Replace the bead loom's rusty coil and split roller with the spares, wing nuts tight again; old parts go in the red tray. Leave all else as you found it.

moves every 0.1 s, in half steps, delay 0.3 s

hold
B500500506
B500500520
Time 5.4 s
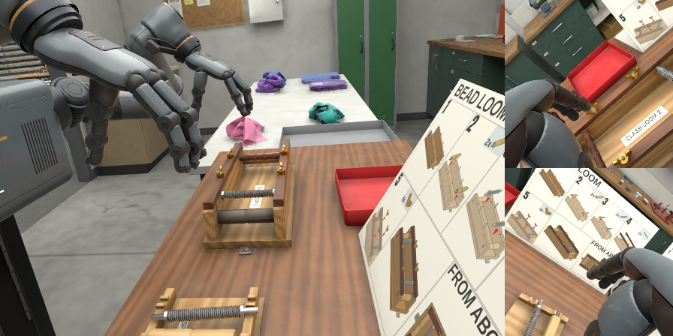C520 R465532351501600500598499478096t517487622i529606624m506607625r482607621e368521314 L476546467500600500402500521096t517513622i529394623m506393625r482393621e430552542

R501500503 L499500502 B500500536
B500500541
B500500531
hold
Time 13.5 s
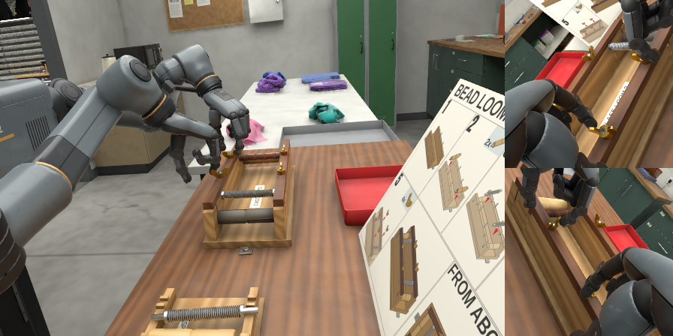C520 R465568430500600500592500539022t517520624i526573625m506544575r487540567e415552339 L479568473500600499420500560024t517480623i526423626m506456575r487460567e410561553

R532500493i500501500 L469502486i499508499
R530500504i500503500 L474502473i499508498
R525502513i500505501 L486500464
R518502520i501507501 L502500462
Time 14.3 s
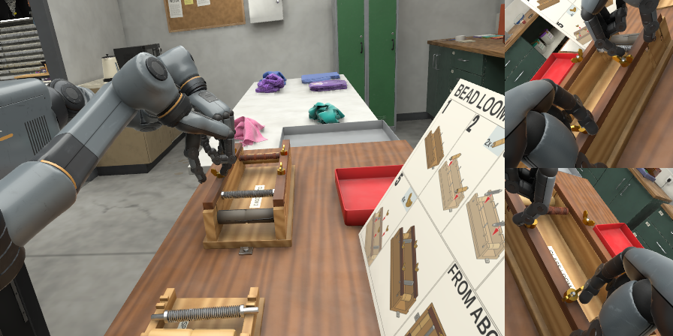C520 R473568429500600500592500539019t517520624i525568624m506544575r487540567e417551341 L471568469500600499420500560019t517480623i525432623m506456575r487460567e410561554

R473498514 L527498521i500494501
R470500503i500499500e495496492 L518498529i500495501
R471500494i500497500 L506500534i500497501
R476498486i499495500 L491500532
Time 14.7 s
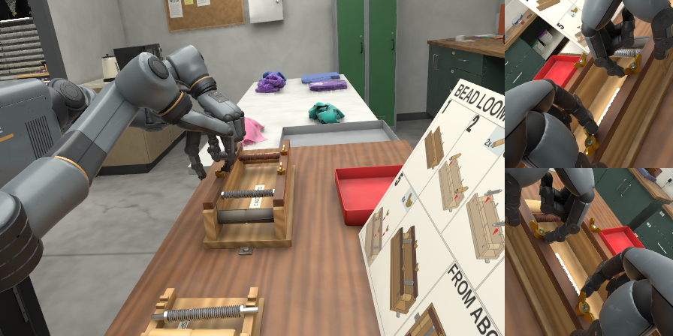C520 R471568435500600500592500539024t517520624i526577625m506544575r487540567e420552344 L478568468499600499420500560021t517480623i526429624m506456575r487460567e414560551

R483498478i499493499 L477500526i500502500
R491500472i499492499 L469500517
R502500469i499491499 L466500503i499506499
R514500469i499493499 L469498486i499507499
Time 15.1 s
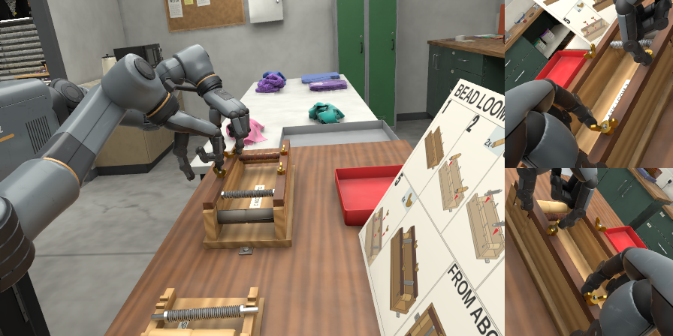C520 R466568433500600500592500539025t517520624i526579626m506544575r487540567e418551342 L479568474500600499420500560024t517480623i526422626m506456575r487460567e411560553

R523500474 L473500470i499508499
R529500482 L486500464i499506499
R532500493 L499500462
R530500504i500503501 L515500467i500499500
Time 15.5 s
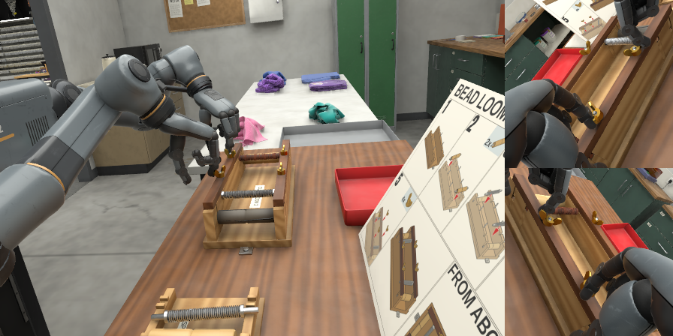C520 R466568429500600500592500540021t517520624i526571625m506544575r487540567e414551338 L473568475500600499419501559023t517480623i526424625m506456575r487460567e406560556

R526502515i500505501 L527502474i500496501
R518502525i501507501 L534502490i500495501
R510502529i501508501 L535502507i500494501
R498502531i501508501 L530500520i500494501
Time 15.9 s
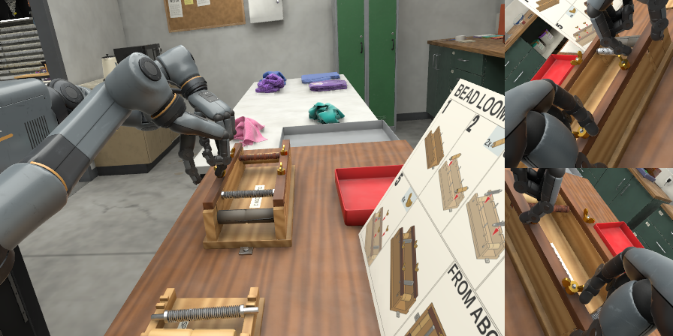C520 R472567427500600500592500539019t517520624i525566624m506544575r487540567e416551340 L473568467500600499420500560019t517480623i525433624m506456575r487460567e413560552

R485500529i501506501 L519498530i500494501
R478498522 L506498534
R471498513 L491500532
R475500506i500499500 L486500524
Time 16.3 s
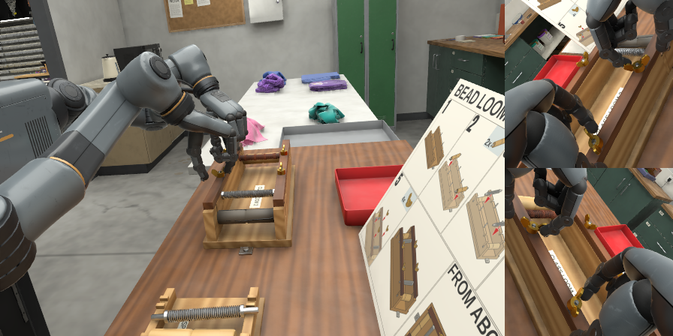C520 R473568433500600500592500539022t517520624i526574625m506544575r487540567e419551344 L479568469499600499420500560022t517480623i526427625m506456575r487460567e414560552

Ri500497500 Li499504499
Ri500495499
Ri499494499 Li499506499
R497498501i499494499 Li499506499
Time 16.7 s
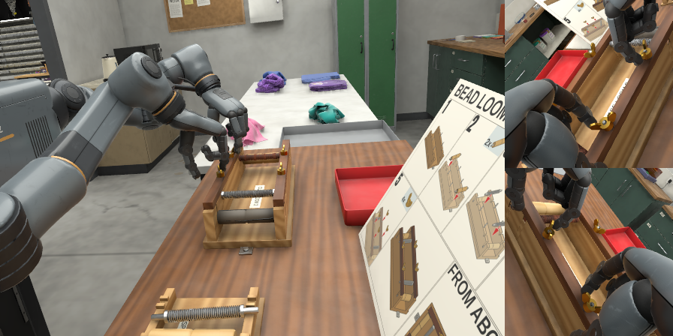C520 R469568435500600500592500539025t517520624i526578626m506544575r487540567e419552344 L478568475500600499420500560025t517480623i526422626m506456575r487460567e409559554

Ri499494499 Li499507499
hold
Ri499494499 Li499506499
Li499506500
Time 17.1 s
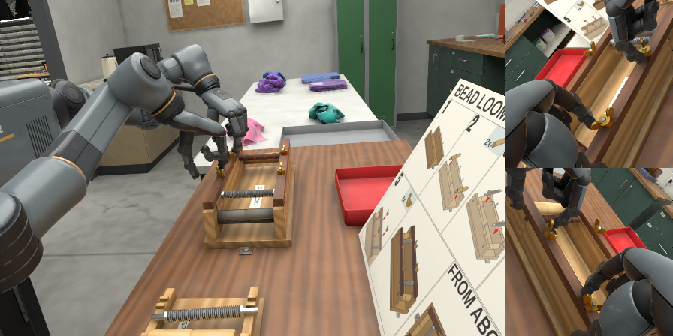C520 R469568435500600500592500539024t517520624i526576625m506544575r487540567e420551344 L478568475500600499420500560023t517480623i526424625m506456575r487460567e409559554

R497498498
R487498490 L486498503
R479498481i499495500 L472498504
R481498473 L466500498
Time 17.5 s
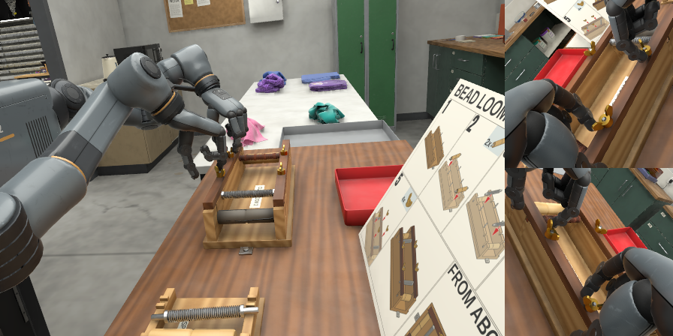C520 R469568435500600500592500539022t517520624i526574625m506544575r487540567e419551344 L478568475500600499420500560022t516480623i526427625m506456575r487460567e409559554

R490498466 L468498488
R508500463 L478498475i500503499
R524502468 L488500465i500501499
R535502481 L504502463i500498500
